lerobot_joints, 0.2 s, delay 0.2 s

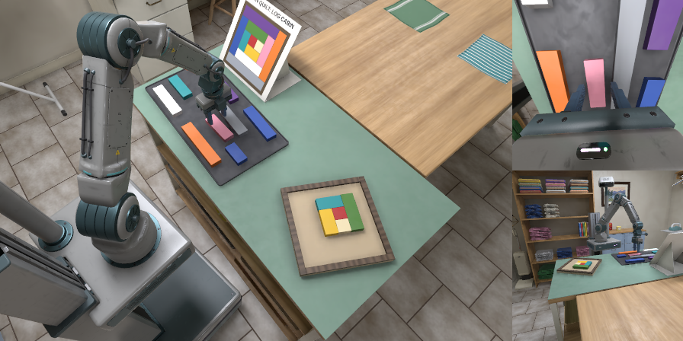R joints -34 36 -19 108 18 39 101, 526 157 63, 1 0 -100, 99 -12 1, 48. Torso joints 556. Base. Camera 64 -461 973, 38 35 -86, 69 -73 1
{"j1.pos": -33.5, "j2.pos": 35.7, "j3.pos": -19.2, "j4.pos": 107.7, "j5.pos": 17.5, "j6.pos": 39.1, "j7.pos": 100.7, "grip.pos": 43, "t1.pos": 555.8, "forward.pos": 0.0, "left.pos": 0.0, "turn_left.pos": 0.0}

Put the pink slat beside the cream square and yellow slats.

{"j1.pos": -32.3, "j2.pos": 37.8, "j3.pos": -17.9, "j4.pos": 108.7, "j5.pos": 19.1, "j6.pos": 36.3, "j7.pos": 99.6, "grip.pos": 43, "t1.pos": 555.8, "forward.pos": 0.0, "left.pos": 0.0, "turn_left.pos": 0.0}
